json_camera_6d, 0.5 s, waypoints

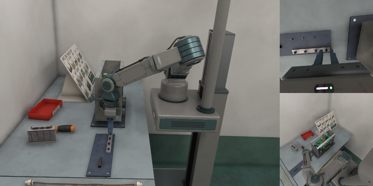R -134 164 1157, -6 92 38, -4 -38 92, 22. Base. Camera 639, 6 -92 -38
{"arm": {"position": [-0.134, 0.164, 1.157], "rotation": [-0.997, -0.039, -0.060, -0.041, -0.382, 0.923], "gripper": 0.022}, "base": [0.000, 0.000, 0.000]}

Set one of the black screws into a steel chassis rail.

{"arm": {"position": [-0.133, 0.179, 1.163], "rotation": [-0.997, -0.039, -0.060, -0.041, -0.382, 0.923], "gripper": 0.022}, "base": [0.000, 0.000, 0.000]}
